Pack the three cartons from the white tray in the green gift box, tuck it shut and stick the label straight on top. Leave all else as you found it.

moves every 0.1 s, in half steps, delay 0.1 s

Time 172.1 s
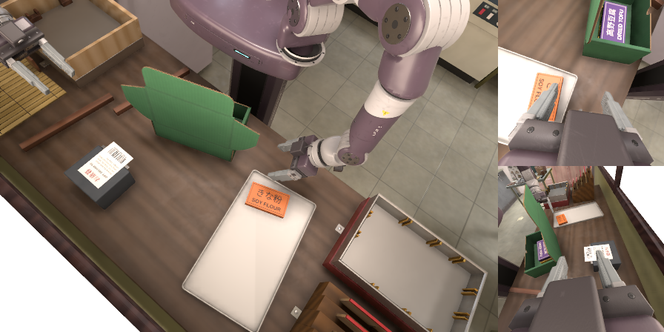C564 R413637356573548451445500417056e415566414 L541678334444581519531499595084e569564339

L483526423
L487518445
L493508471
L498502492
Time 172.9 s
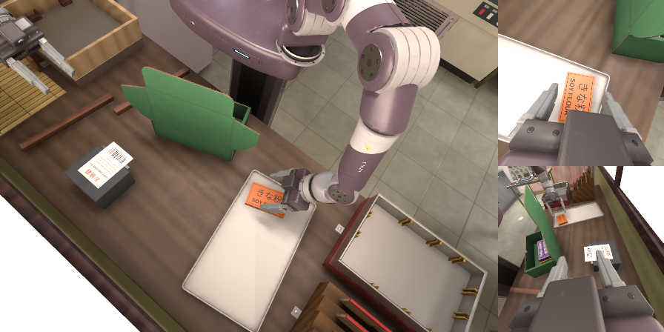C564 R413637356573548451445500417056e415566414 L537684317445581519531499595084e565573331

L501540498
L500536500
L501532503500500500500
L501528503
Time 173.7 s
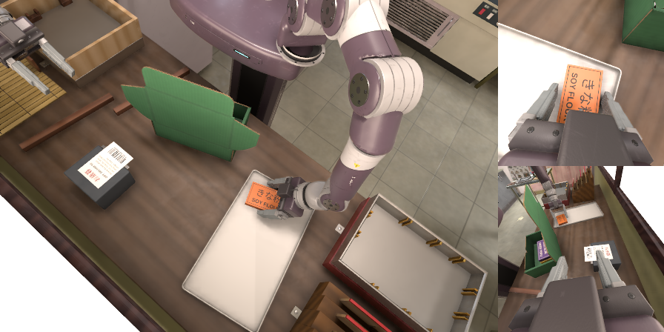C564 R413637356573548451445500417056e415566414 L537696316445581519531499595084e565584328

L501498503500500500496
hold
L500498500500500500497
hold
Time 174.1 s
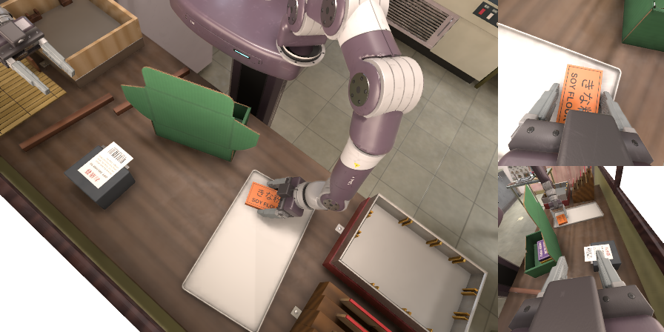C564 R413637356573548451445500417056e415566414 L537696316445581519531499595080e565584328

L501498503500500500497
hold
L501498503500500500497
hold
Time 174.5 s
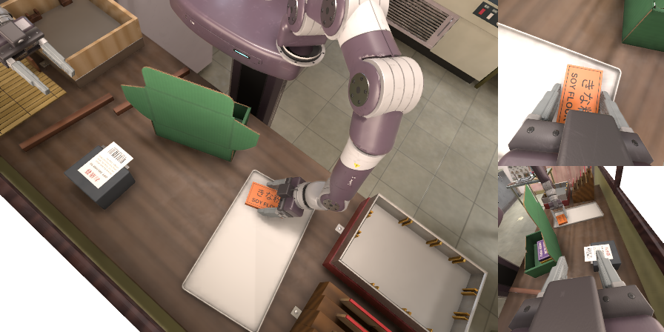C564 R413637356573548451445500417056e415566414 L537696316445581519531499595074e565584328

L499498502500500500497
hold
hold
L502498501
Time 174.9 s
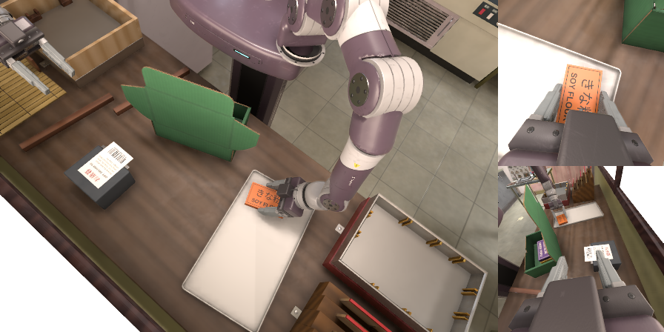C564 R413637356573548451445500417056e415566414 L537696316445581519531499595070e565584328

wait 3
L501476503
L501452506
L506434523
L509428547
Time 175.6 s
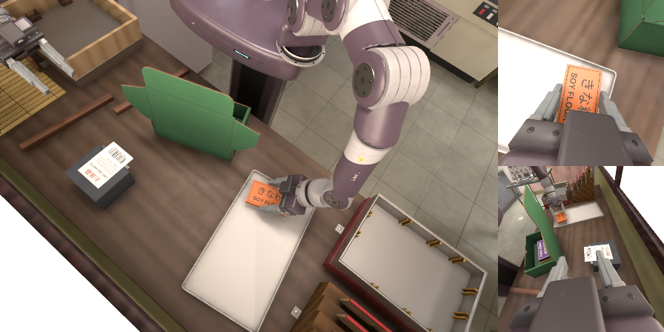C564 R413637356573548451445500417056e415566414 L537692316445581519531499595070e565579329

L514430568
L518438580
L521452590
L521466594
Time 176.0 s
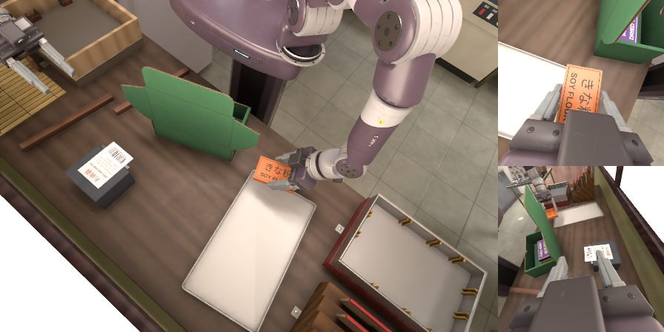C564 R413637356573548451445500417056e415566414 L541676330445582518531500595070e567564338

L519474600
Re500498500 L519478596e522472554
L517482582501500498500
L513486560
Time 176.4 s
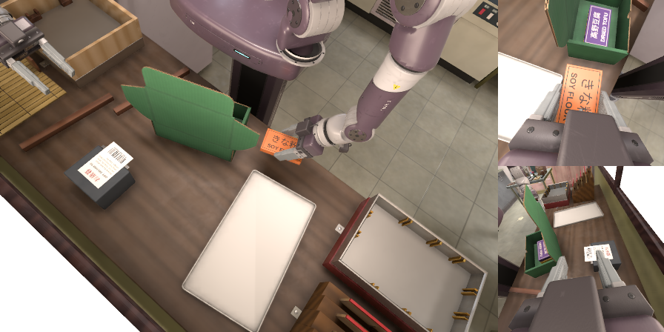C564 R413637356573548451445500417056e415566414 L545671350445582518531500595070e572556349

L506492533
hold
hold
hold
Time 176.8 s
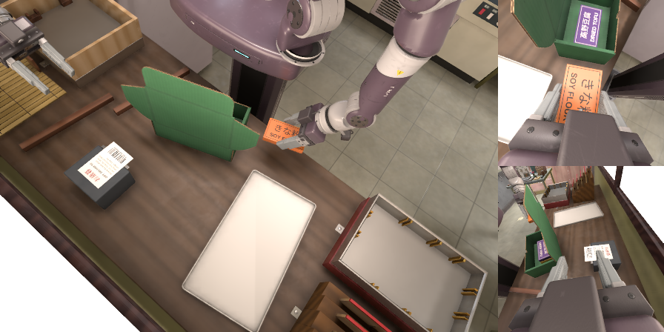C564 R413637356573548451445500417056e414566414 L546670356445582518531499595070e574554354

L476498510
L448498520
L419496527
L401496532
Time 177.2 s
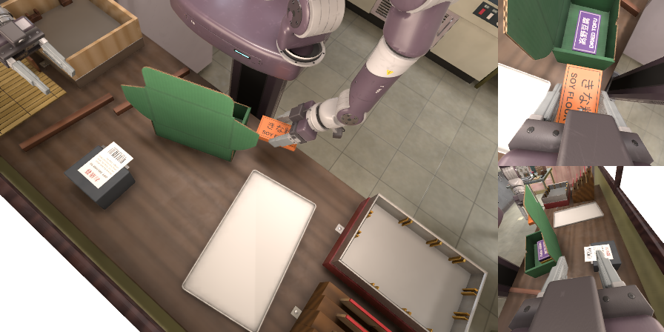C564 R413637356573548451445500417056e415565414 L539670358446582519531499595070e570554353

L393496533501500503500
L391496535
L391496535
L392496538
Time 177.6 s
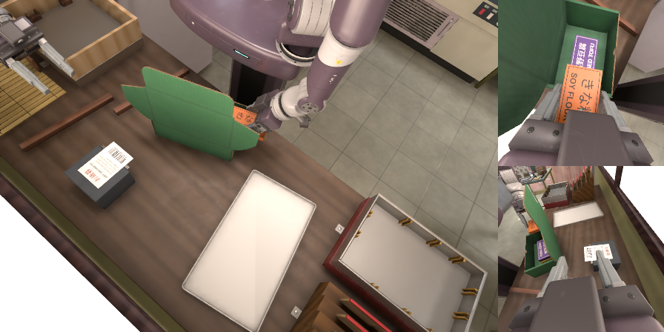C564 R413637356573548451445500417056e415565414 L516670364446582519531498595070e551554355

L393498536
L400508533
L424540523
L457570514
